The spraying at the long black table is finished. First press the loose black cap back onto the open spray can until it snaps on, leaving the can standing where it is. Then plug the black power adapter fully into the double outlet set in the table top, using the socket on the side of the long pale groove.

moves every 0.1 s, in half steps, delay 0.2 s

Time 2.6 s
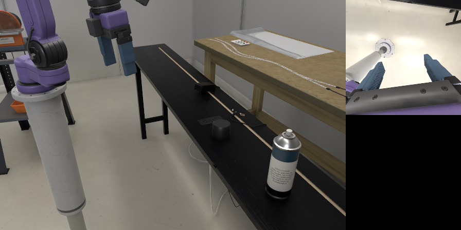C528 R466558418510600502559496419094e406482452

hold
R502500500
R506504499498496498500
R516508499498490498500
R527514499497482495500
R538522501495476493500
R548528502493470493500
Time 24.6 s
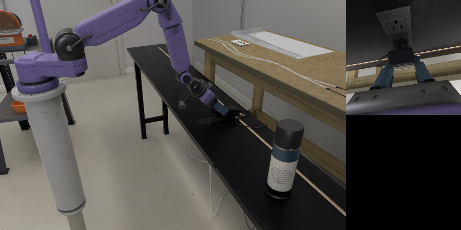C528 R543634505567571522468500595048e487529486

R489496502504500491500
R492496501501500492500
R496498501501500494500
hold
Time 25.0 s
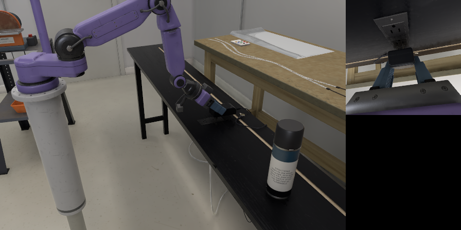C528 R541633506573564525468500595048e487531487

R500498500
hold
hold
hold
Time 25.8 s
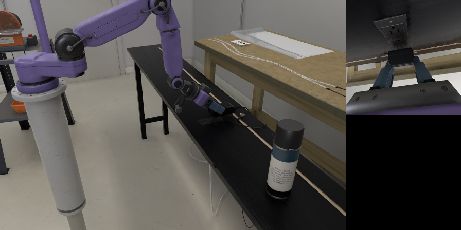C528 R541633506574562525468500595048e487531488

hold
hold
hold
hold
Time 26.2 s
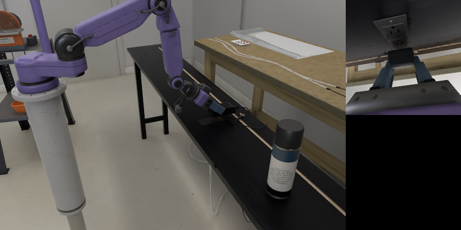C528 R541633506574562525468500595048e487531488

hold
hold
hold
hold
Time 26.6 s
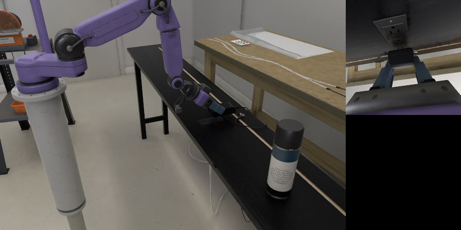C528 R541633506574562525468500595048e487531488

hold
hold
hold
hold
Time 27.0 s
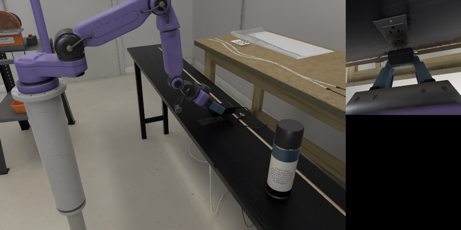C528 R541633506574562525468500595048e487531488

hold
hold
hold
R500504500500498498500
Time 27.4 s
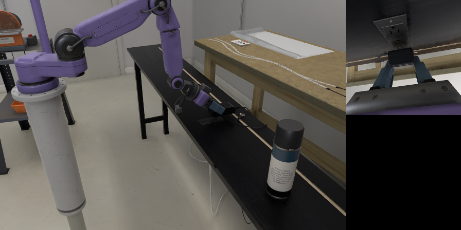C528 R541633506574562525468500595048e487531488

R500508502
R500508502
R500506500
R501504496
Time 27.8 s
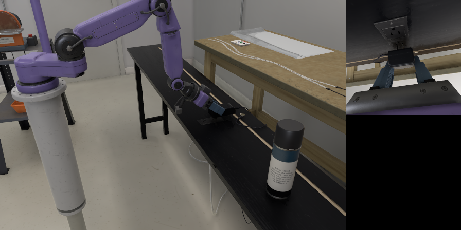C528 R541634506574562525468500595048e487532487

hold
R501502494
R499502494
R498502498
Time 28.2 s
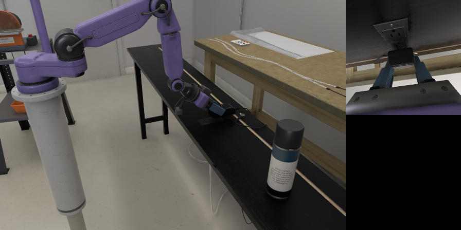C528 R541634506574562526467500595048e487533487

R498502500
R500500502
R499502504
R500504502
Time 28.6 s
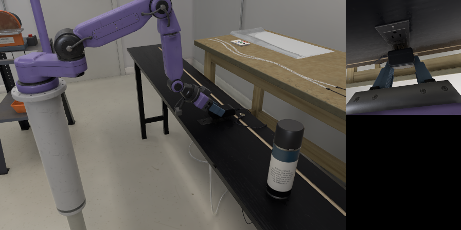C528 R541635505574562526468500595048e488533487

R500506500
hold
R500504500
hold
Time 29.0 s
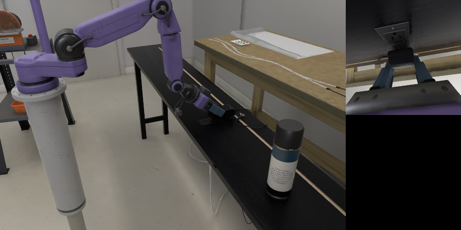C528 R541635505575562525468500595048e488534487

hold
R500512500
R502520500
R500524500
R498524500
R498530500499500504500
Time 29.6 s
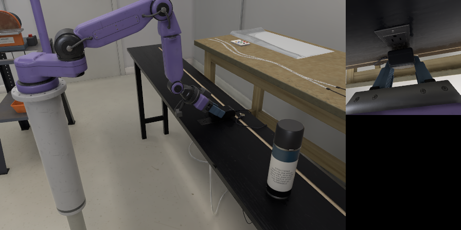C528 R541637506575561526468500595048e488536488

R498536500
R498534500
hold
R498528500497500504500
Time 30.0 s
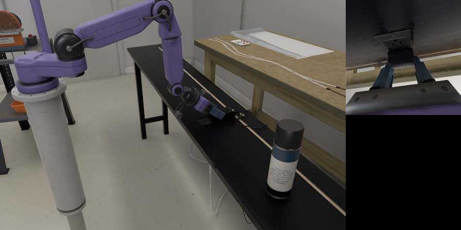C528 R541638506575561526467500595048e489537488

hold
hold
hold
hold
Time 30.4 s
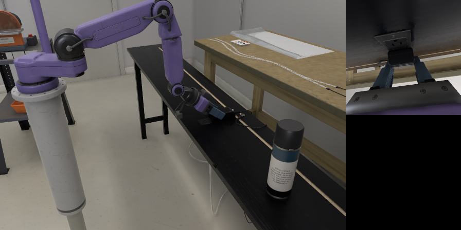C528 R541638506575561526467500595048e489537488

hold
hold
hold
hold
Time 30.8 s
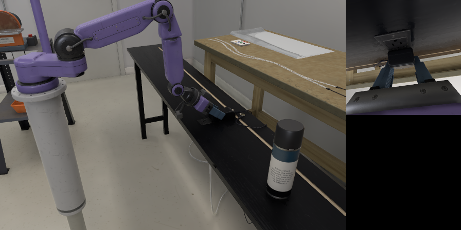C528 R541638506575561526467500595048e489537488

R498516500
R498506500500500500500
R498502500
R498498500
hold
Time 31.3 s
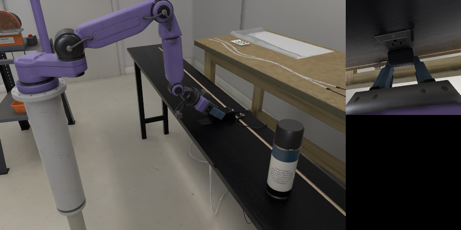C528 R541638506575561526468500595048e489537488

hold
R500498500500500500524
R498498500
R492492497
R485482495
R471464491
R462448487
R456432484
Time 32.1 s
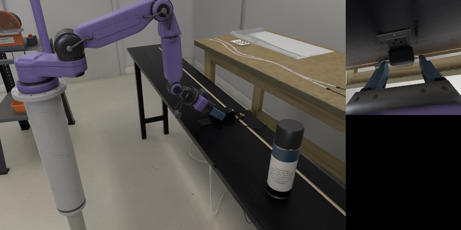C528 R539636505575561526468500595072e488535487

R456420486
R462424487
R472434489
R481454495
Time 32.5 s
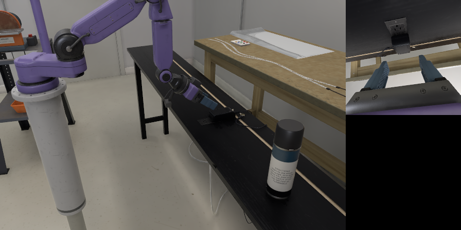C528 R529619501575561526467500595072e479515484

R488472498
R496488499
hold
hold
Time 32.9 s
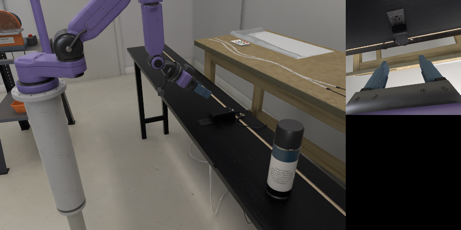C528 R525610500575561526468500595072e475508483

R500500500
hold
hold
hold
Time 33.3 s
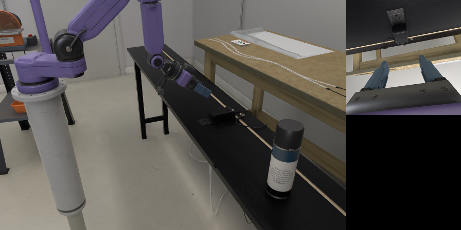C528 R525610500575561526468500595072e475508483

hold
hold
hold
hold
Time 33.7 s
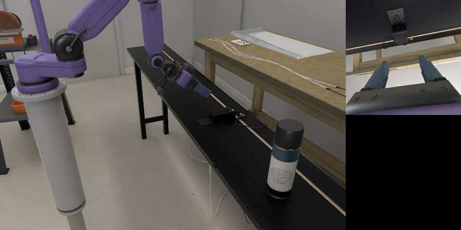C528 R525610500575561526468500595072e475508483

done
